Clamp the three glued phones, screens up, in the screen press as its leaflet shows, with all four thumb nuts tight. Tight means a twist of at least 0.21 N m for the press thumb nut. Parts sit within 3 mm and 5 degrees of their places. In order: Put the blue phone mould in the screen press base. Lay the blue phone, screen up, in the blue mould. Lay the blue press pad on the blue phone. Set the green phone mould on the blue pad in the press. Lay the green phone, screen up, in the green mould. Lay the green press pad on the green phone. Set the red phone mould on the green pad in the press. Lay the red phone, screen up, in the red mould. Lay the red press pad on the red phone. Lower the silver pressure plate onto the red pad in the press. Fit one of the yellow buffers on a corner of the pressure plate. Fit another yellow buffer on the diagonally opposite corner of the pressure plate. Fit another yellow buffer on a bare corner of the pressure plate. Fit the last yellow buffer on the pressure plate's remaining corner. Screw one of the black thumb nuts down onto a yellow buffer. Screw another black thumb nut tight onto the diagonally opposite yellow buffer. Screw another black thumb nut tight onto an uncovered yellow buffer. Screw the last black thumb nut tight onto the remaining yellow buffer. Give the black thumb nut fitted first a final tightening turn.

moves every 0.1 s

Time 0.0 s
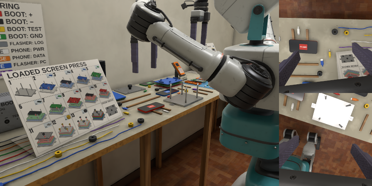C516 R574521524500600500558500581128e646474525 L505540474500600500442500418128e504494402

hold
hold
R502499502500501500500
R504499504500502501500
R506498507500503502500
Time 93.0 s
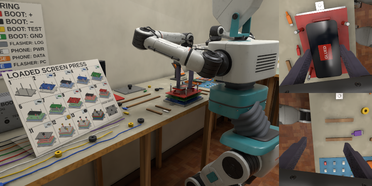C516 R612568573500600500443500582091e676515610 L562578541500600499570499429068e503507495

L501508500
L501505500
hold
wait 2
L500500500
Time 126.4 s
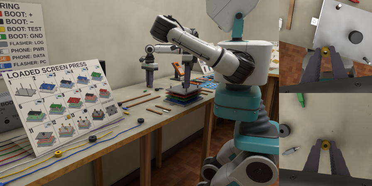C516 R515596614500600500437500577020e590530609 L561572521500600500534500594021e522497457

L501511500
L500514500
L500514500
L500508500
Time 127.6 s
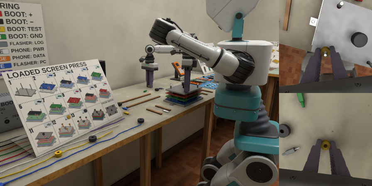C516 R515596614500600500437500577020e590530609 L561578521500600500534500594021e521500459

hold
L500500500
R500494500 L500494500
R500485499 L500483500
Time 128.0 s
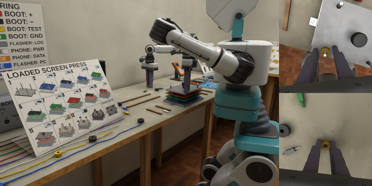C516 R515595614500600500437500577020e590530609 L562577521500600500535500594034e521499459

R506476493 L495475495501500500506
R516471484500502500500e516483511 L486470487501499501500
R525471474500504500500 L474477475500498502500
R533473464500505500500 L463492463501497503500
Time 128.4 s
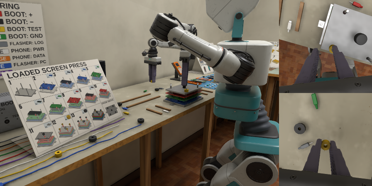C516 R522584607499600501439499579020e597524613 L555566515499600501533499594035e521496448

R538476457499506499500 L455503456501496504500
R541478453499507499500 L452504454501496504500
R542479453499507499500e518488508 L452504455500496504500e505515441
R544479454499506498500e515487505 L453507455500495504500
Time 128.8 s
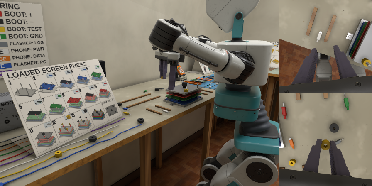C516 R539574588498600501447498585020e607519619 L535567496493600503527499596040e521503421

R543480454498506498500e511486502 L453507455500495505500
R540483453499507499500 L453505454500496505500
R536489457499506499500 L452504453500496505500
R532496465499505498500 L451504453500496505500
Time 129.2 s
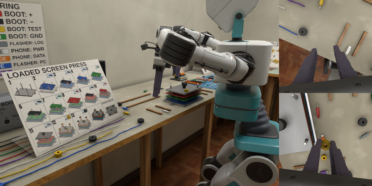C516 R555567570498600501454498589020e610514619 L517569478488599504522499598040e527513399

R524502475499504498500 L451505455500496505500
R513506485 L451507458500496505500
R505507491 L451508460499495505500
R502506495499501500500 L452508459499495505500
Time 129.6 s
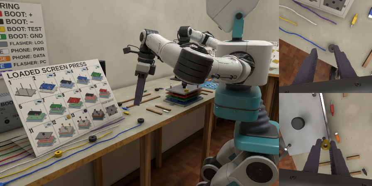C516 R563568561500600501458499591020e610514618 L496572459482598504516499599040e535522387

R501504498 L450506457500496505500
L447505455500496505500e510506490
L446505454500496505500e507501494
R499500500 L447505454500496505500e503503497
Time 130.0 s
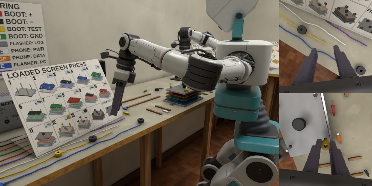C516 R564569560499600500459500591020e610514619 L475575440476597503509499600040e540525382

L449505454500495506500e498503501
L449506455499495506500
L448505456499496506500
L447503458499496505500
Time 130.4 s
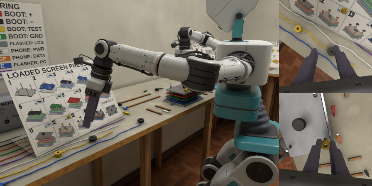C516 R564569560499600500459500591020e610514618 L450577417469595501502499600040e538526384

L450505461499496505500
L456510464499497505500
L468514472499497504500
L483517485499498503500
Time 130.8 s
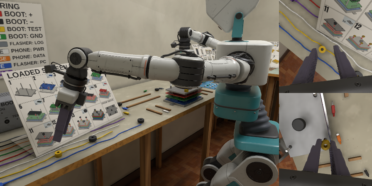C516 R564569560499600500459500591020e610514618 L434581402465594500497499600040e531526391

L492514496
L497507499
L499501501500500501500
hold
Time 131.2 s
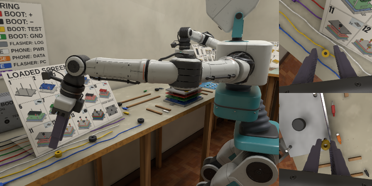C516 R564569560500600500459500591020e609514618 L431585400463593499496500600040e530527391

hold
R500501500
R500502500
R500503500
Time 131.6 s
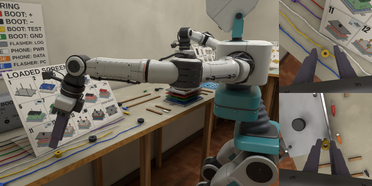C516 R564570560500600500459500591020e609514619 L431585400463593499496500600040e530527391

R499503500
R499504500
R499505500
R500500500
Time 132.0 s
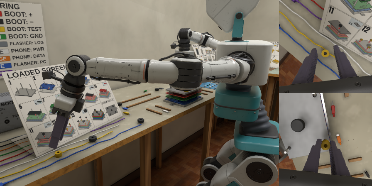C516 R563571560499600500459500591020e609515619 L431585400463593499496500600040e530527391

hold
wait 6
R501501500
R501502500
hold
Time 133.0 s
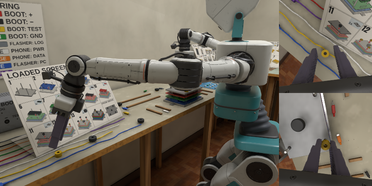C516 R564571560499600500459500591020e609515619 L431585400463593499496500600040e530527391

R500501500
R500502501
hold
hold
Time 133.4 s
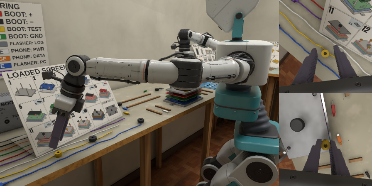C516 R564572560500600500459500591020e610515619 L431585400463593499496500600040e530527391

R500506500
R500512500
R500514500
R500512500
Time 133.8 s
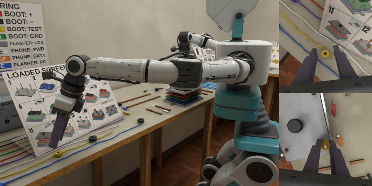C516 R564576560500600500459500591020e609517619 L431585400463593499496500600040e530527391

R500507500
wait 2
R500500500500500500515
R500500500500500500514
hold
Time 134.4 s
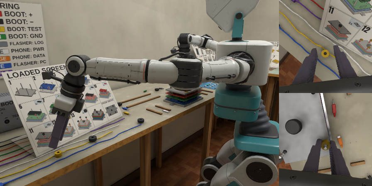C516 R564578560500600500459500591020e609518620 L431585400463593499496500600040e530527391

hold
hold
hold
R500495500
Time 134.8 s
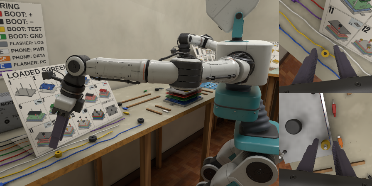C516 R564578560500600500459500591034e609518620 L431585400463593499496500600040e530527391

R500485500
R503476506500500500506
R509471517
R515483531 L500505500500502500500
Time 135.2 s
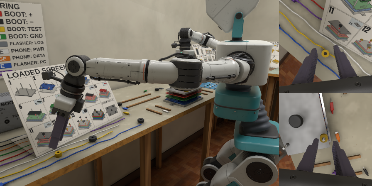C516 R565568564499600500459500591034e613515620 L431585400463593499496500600040e530527391

R521509543 L499515500500506500500
R522530543500499499500e548522516 L499520500500506500500
R517539535e540520510 L500518500
R511537523 L500513499
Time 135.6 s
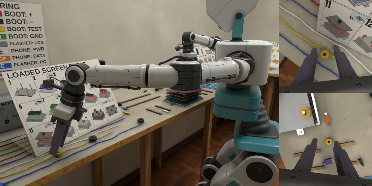C516 R574578581500600499458500591040e632523627 L430592400463593501503500600040e530529391

R506528510 L500509499
R502517503 L500505499500500500476
R500507501
hold
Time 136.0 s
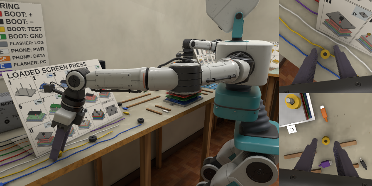C516 R575586584500600500458500591040e636527627 L431595400463593501503500600040e530530391

hold
hold
hold
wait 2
R501511501 L500490501
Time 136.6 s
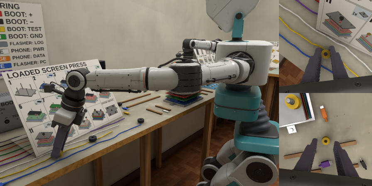C516 R575586584500600500458500591040e636527627 L431595400463593501503500600021e530530391

R502521501 L502480503500501500500
R502521501 L511474513
R500515501 L522474525500502500500
R500509501 L532481539500503500500
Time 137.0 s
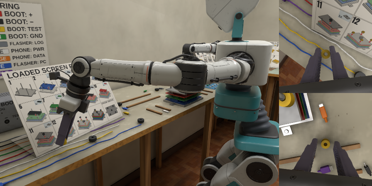C516 R575594584500600500458500591040e637530628 L435585406462593502505500600021e534528387

R501506500500500500476 L539488549500503499500
R500503500 L541491552500503499500
L541492552501504499500
R500500500 L540493553501504499500
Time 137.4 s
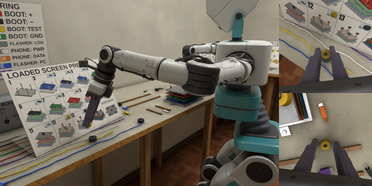C516 R576596584500600500458500591040e637530628 L452580428462592503510500600021e539528382

L540494553501503499500e497492504
L540495552500503498500e493491507
L540494551500504498500
L540494552501504499500
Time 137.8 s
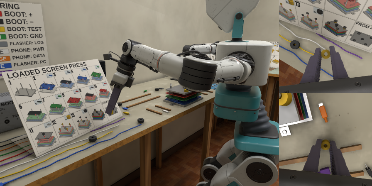C516 R576596584500600500458500591021e637530628 L470577450463593505515500599021e536525385

L540493554501504499500
L540493554500504499500
L540493553500504499500e479482530
L540492551500504499500
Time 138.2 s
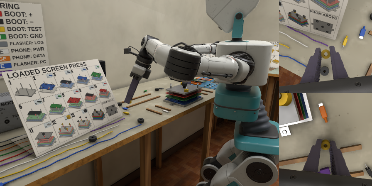C516 R576596584500600500458500591021e637530628 L487574474463593507520500598021e528520396

L540492550500503499500
L540492550501503499500
L540491550501504500500
L541491550501504500500e489477553
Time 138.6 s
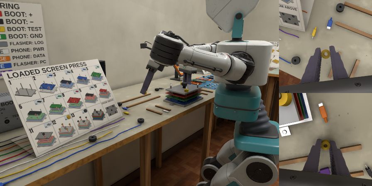C516 R576596584500600500458500591021e637530628 L505570496463593509525500597021e519512415

L541492552500504499500
L541493552500504499500
L541494551501504499500
L541493551501504500500
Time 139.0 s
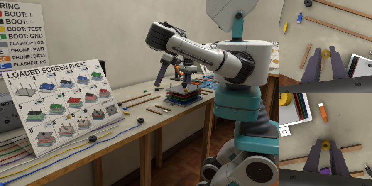C516 R576596585500600500458500591021e637530628 L521567516464593510530501596021e517503442

L541494550501503500500
L535497544501503500500
L527502534
L516505521501502499500
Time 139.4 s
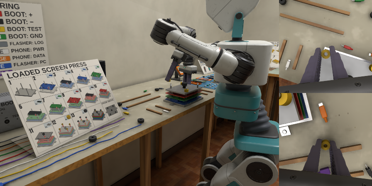C516 R576596585500600500458500591021e637530628 L538566537465593512534501594021e523500465

L508507511
L504506505
L502504503
L501502501
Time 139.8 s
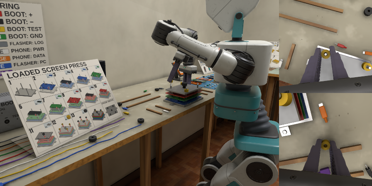C516 R576596584500600500458500591021e637530628 L541568541466593513535500594021e524501469

hold
hold
hold
L500500500501500502500
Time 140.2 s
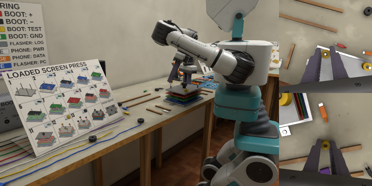C516 R576596584500600500458500591021e637530628 L541568541466593513535500594021e524501469

L500500500502500505500e504492501
L500499499502500507500
L501499499503500507500
L500500499502500505500
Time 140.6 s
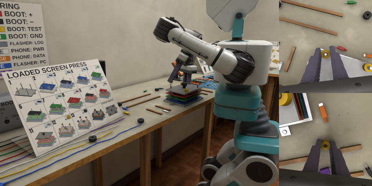C516 R576596584500600500458500591021e637530628 L541568541457589516535499594021e526498470

L500502499
L500503500
L500503500500500500500
L499502500
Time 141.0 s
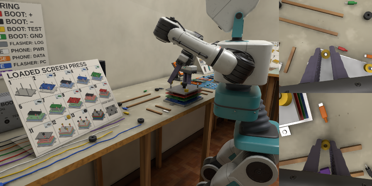C516 R576596584500600500458500591021e637530628 L541569540456588517535500594021e526498470

hold
hold
L500507500
L501513501
L501519501
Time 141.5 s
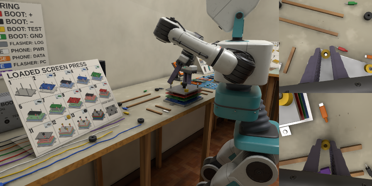C516 R576596584500600500458500591021e637530628 L541570540455588517535499594021e526499471

L500519501
L501508501
hold
hold
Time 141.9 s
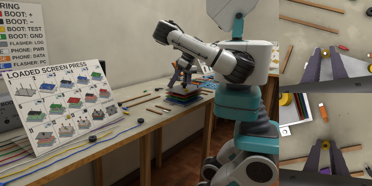C516 R576596584500600500458500591021e637530628 L541575540455588517535500594021e525501472

L501501500500500500514
L501500500500501500513
L501500501
hold
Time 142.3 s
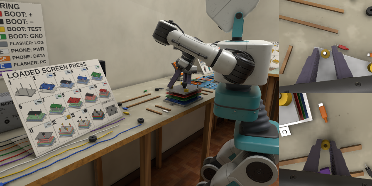C516 R576596584500600500458500591021e637530628 L541576541456588517535500593035e525501472

R500498500 L500498500
R500491500 L499490500
R500481498500499500500 L499481498
R501470491500495500500 L500476485499499496500
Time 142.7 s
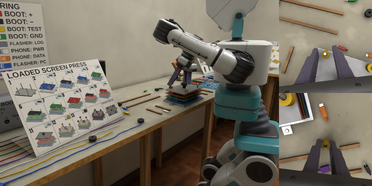C516 R576592584500600500457500590021e637529628 L541571540456588517535500593034e526499471

R502462482500491500500 L500477468497499492500
R500458470500485500500 L500488452495500488500
R499458460500479499500e464474491 L500500441494500485500
R498464453500476499500e459471487 L501505436493500483500
